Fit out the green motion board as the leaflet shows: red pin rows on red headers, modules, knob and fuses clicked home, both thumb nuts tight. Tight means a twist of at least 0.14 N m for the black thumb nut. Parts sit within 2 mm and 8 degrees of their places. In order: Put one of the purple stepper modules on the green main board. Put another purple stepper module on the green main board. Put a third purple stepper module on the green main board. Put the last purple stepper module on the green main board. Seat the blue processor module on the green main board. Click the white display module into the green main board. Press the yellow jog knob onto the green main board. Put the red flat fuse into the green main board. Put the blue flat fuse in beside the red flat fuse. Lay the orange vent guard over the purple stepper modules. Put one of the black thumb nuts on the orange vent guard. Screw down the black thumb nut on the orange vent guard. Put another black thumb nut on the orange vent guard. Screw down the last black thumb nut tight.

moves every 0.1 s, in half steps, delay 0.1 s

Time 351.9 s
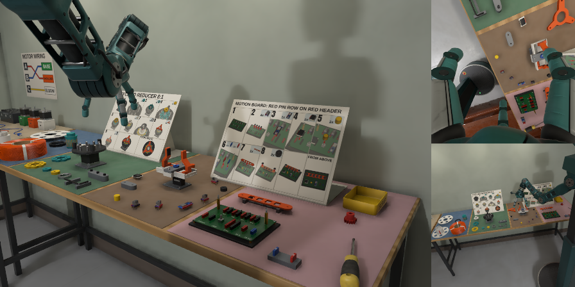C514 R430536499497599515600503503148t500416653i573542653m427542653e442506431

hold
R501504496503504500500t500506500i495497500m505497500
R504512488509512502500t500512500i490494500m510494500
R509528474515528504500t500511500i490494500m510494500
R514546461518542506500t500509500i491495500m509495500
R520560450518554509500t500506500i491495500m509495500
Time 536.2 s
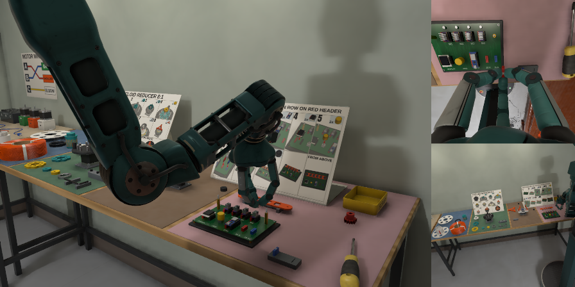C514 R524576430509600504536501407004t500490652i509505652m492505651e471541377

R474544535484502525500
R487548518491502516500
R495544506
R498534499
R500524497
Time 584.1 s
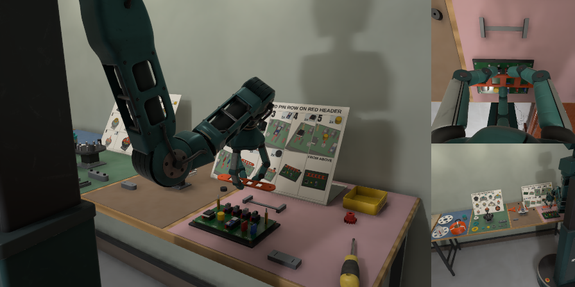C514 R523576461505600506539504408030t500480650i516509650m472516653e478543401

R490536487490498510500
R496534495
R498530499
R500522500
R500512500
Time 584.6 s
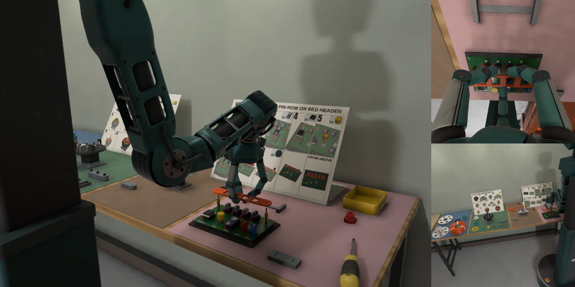C514 R520585458499600500540500408030t500480650i516509650m472516653e478543401

R500504500
hold
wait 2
R500500497
R500502497
R498506499
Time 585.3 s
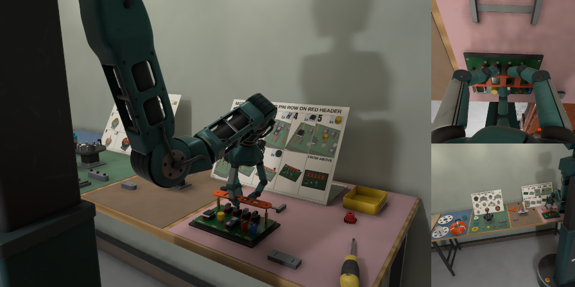C514 R520586458500600500540500408030t500480650i516509650m472516653e478543401

R500508500
R500508500
R500506500498500499500
R500506500
hold
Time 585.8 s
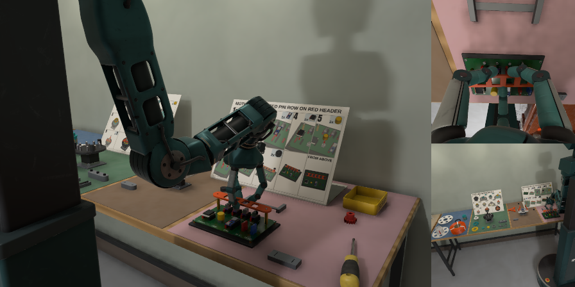C514 R520588458500600499540500408030t500480650i516509650m472516653e477543401

R500502500
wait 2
R500504500
R500508500
R500510500
R500510500t500503499m513492495
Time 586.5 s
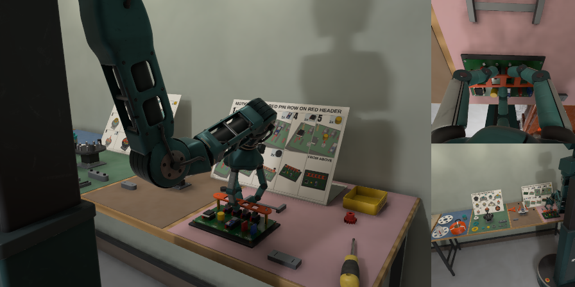C514 R521589458500600499540500408030t500480650i516509650m472516653e477543401

Rt500499500i499500499m510494497
Rt500492501i507504501m504498498
Rt500488502i512507503m499500500
Rt500488502i512507503
Rt500492501i510506502
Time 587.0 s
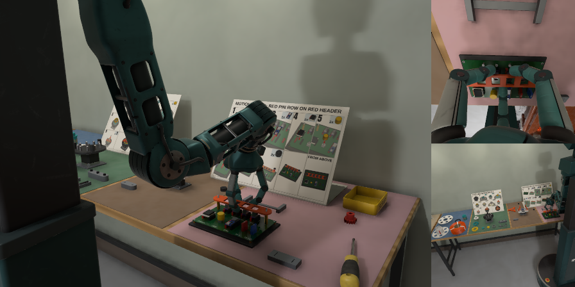C514 R520590458500600499540499408039t500473651i521512651m472516652e477543401

Rt500497500i504502500m499501500
hold
R500498500t500501500
R500484500i499500500
R499470502
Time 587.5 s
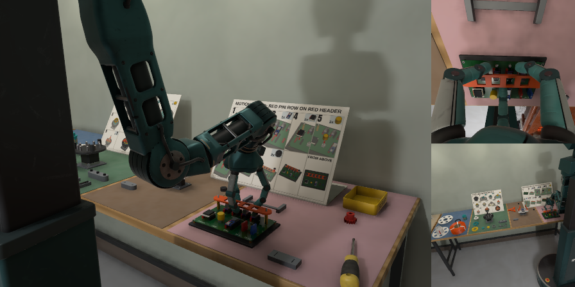C514 R520590458500600499540499408051t500466652i529517653m471517653e477543401

R499456504503500500500
R497450510508498496500
R496454525517498488500
R493464540523498482500
R492476544527498480500
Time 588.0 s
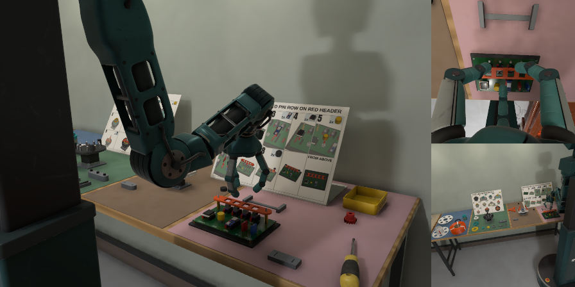C514 R520579461504600506541504409051t500467652i529517653m471517653e477544401

R493486542527498480500
R496494532521500486500
R497498520514500491500
R500498510
R500500503
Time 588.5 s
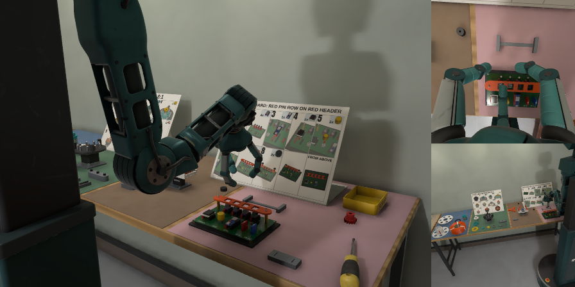C514 R519575471518595526543516411050t500467652i529517653m471517653e471545397

R500500500501500498500
hold
R500500500
R500500503
R494500515502498501500
